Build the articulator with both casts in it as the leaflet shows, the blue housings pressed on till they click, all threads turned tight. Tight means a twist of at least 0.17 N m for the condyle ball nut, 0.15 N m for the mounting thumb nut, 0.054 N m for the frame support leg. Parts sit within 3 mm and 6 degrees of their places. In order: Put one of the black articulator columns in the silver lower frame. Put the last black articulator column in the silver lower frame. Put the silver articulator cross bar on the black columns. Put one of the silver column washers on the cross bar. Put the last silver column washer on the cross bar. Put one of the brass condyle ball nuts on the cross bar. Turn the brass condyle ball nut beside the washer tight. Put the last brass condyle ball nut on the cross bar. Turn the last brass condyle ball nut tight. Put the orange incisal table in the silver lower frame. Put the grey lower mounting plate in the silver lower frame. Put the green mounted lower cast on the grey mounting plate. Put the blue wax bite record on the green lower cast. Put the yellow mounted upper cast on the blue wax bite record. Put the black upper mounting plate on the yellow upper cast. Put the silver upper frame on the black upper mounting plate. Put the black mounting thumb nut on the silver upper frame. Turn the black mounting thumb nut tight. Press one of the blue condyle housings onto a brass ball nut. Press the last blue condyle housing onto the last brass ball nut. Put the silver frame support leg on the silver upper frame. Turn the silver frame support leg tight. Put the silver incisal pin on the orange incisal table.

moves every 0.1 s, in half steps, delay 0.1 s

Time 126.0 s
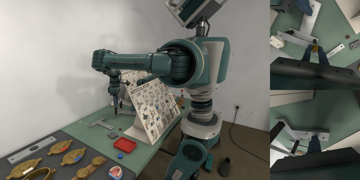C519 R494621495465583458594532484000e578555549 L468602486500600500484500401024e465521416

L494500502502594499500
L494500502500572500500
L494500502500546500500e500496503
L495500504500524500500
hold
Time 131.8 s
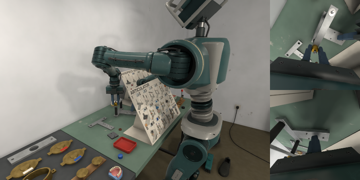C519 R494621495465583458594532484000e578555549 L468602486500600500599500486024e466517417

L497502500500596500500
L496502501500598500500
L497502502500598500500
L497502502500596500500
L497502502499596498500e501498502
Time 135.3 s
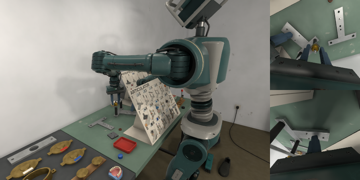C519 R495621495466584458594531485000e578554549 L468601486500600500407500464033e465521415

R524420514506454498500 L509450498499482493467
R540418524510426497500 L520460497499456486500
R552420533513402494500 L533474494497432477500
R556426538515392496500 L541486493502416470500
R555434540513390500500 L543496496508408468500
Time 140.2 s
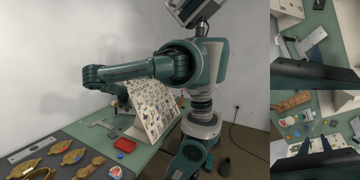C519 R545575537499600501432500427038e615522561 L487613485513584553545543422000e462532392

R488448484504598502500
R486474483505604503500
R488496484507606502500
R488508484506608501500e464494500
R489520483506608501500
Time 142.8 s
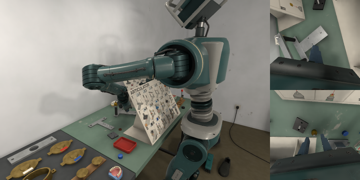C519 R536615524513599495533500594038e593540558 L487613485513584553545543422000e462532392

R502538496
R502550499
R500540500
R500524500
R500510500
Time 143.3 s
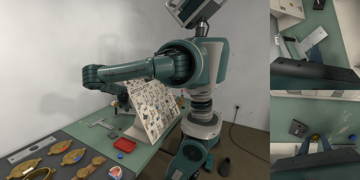C519 R536625523514599495534500594038e591544557 L487613485513584553545543422000e462532392

hold
R500500500
R500500500500500500462e497490502
Re497490502
hold
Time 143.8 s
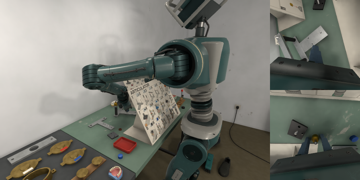C519 R536626523513599495534500594033e591544557 L487613485513584553545543422000e462532392

hold
hold
hold
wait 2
R494476499500492500500
R486450498500478500500
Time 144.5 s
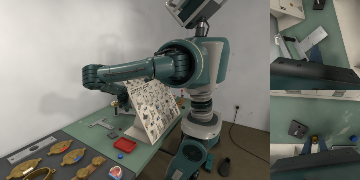C519 R536624523513599495532500595023e590543557 L487613485513584553545543422000e462532392

R468434498500446500500
R448428493499414498500
R437432491499396498500
R433442492500392500500
R433450492500392500500
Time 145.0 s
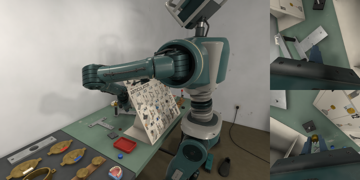C519 R522606521512599506455500589023e577535556 L487613485513584553545543422000e462532392

R431456491499392498500
R431462491499392498500
R431464491500390500500
R430468489500390500500
R429470488499392498500e464470480
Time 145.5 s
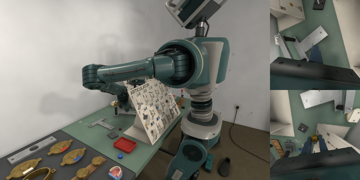C519 R504596519502599514401500516023e566529551 L487613485513584553545543422000e462532392

R430474486499390498500
R430478486498390501500
R432484485498390501500
R432490485499390498500
R436502484499396498500
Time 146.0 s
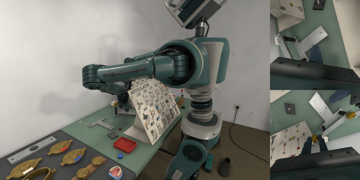C519 R485590516489599508437500422023e557524546 L487613485513584553545543422000e462532392

R445514485500410500500
R464526490501440502500
R482530497501470502500
R494524499500488500500
R498512501500494500500
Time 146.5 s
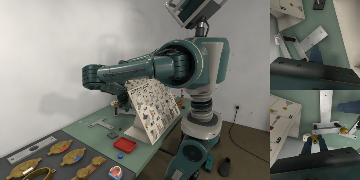C519 R474596513486599501492500400023e550528539 L487613485513584553545543422000e462532392

hold
R500500500
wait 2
Re496488498
Re496470498
Re491452495
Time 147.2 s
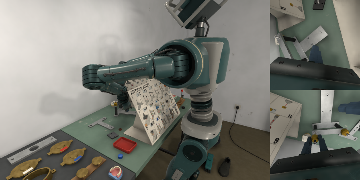C519 R474597513486599501493500400023e550527539 L487613485513584553545543422000e462532392

R502500499e491448489
Re490452487
Re490454485
Re487456480
R500500503e491462482
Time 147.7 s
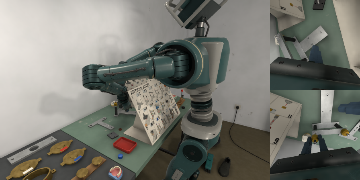C519 R474597513486599501493500400023e547514536 L487613485513584553545543422000e462532392

hold
hold
hold
R498510497
R496520495
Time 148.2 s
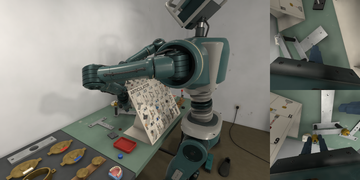C519 R474597514486599501493500400023e546510534 L487613485513584553545543422000e462532392

R498520497
R499516498
R500518500
R500518500
R500512503
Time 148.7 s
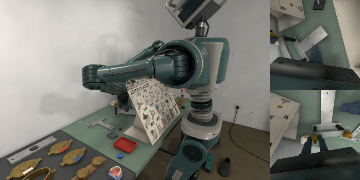C519 R474602513486599501493500400023e544514533 L487613485513584553545543422000e462532392

hold
hold
R500504503499544498500 L508506514
R500502503500588497500 L518512526
R500502503500602497500 L521514532e505514535
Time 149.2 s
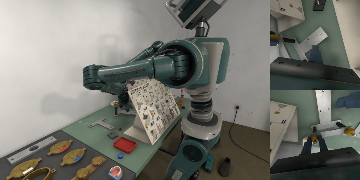C519 R474603513488599505462500408023e543513531 L489615488513584553545543422000e462534395

R500502503499604498500e484506480 L522516534e507514538
R500502503499602498500 L520516528e506516531
R500502503499602498500 L515514522e506514523
R498502501497602500500 L506514511
R498502501498602501500e493514491 L502514503
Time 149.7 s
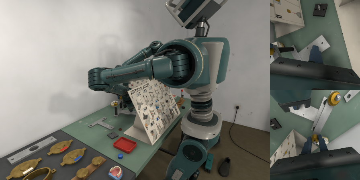C519 R474603513497600509404500471023e539513526 L494618494513584553545543422000e464537402

R498502501498604501500 L500516500
R498502501497602502500 L500514500
R498502501497600502500 L500516500
R498502501498602504500
R498502501498602504500
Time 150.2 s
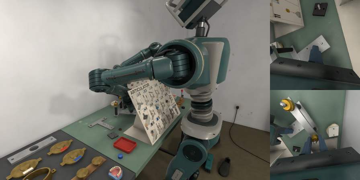C519 R474603513504600505423500564023e538516524 L494619494512584554545543422000e464539403

R498502501498602504500e505506509
R498502501501602504500
R498502501501600504500
R498502501501602504500
R498502501504604505500e506502511
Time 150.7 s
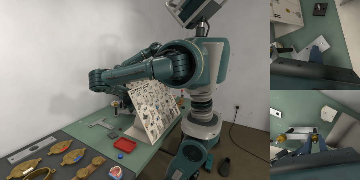C519 R474603513503600499510501599023e539516525 L494619494512584554545543422000e464539403

R498502501505602503500
R500502503504596502500
R500502503504558502500
R500502503503518500500
hold
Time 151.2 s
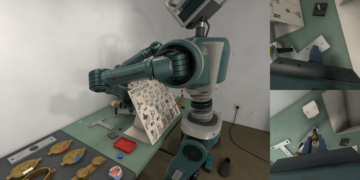C519 R474603513500600500575501566023e539515527 L494619494513584554545543422000e464539403

hold
R500502503502500499510
R500502503502500499507
hold
R498500501500500500500
R497500500500492500500
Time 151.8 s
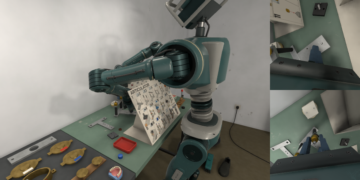C519 R474603513500600500576500565030e539515527 L494619494512584553545543422000e464539403

R497498500500478500500
R498500501499452498500
R500500503499424498500
R498502501497408500500
R498502501497402500500
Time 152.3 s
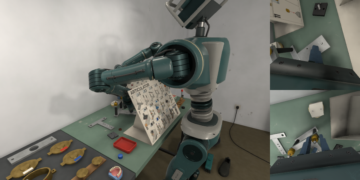C519 R474602513500600500539500592030e540517528 L494619494513584553545543422000e464539403

R497502502499402498500
R498500501500400500500e498504501
R500502500500402500500
R500502503499402498500
R498502501499400498500
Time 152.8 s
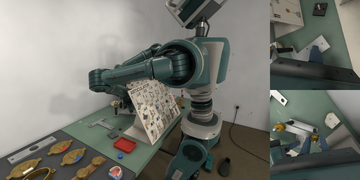C519 R474603513500600500457499590030e540518529 L494619494513584553545543422000e464539403

R498502501497400500500
R498502501499402498500
R498500501499402498500
R498502501499402498500
R500502503499402498500e501502502
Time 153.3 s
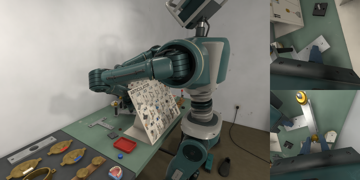C519 R474603513500600500402500517030e541521530 L494619494513584553545543422000e464539403

R500502503499402498500
R498500501497400500500
R498502501497402500500
R498502501499402498500
R500502500500400500500
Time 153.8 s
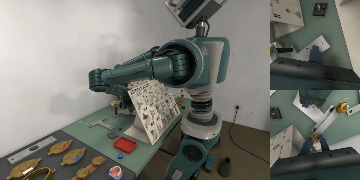C519 R474603513500600500428500431030e542523531 L494619494513584553545543422000e464539403

R499502498500400500500
R498502501499424498500
R497500502499464498500
R498500501
hold
